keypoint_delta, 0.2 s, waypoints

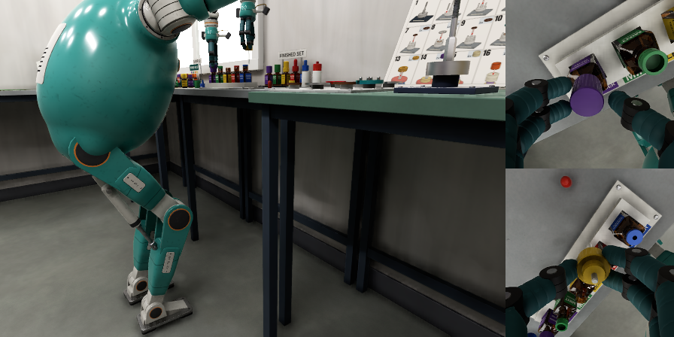R -13 -136 1239, 0 100 0, -29 0 -96, 17, tips 0 -17 144, 12 18 146, -12 17 146. L -171 -78 1381, 0 100 0, 5 0 -100, 31, tips 0 25 145, 12 -23 146, -12 -23 146. Base. Camera 883, 0 28 96, 100 2 0

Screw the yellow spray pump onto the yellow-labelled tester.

R500500500496499486504499515t500531482i500471486m500473487 L500500500526499502477500498t500500500i500500500m500500500
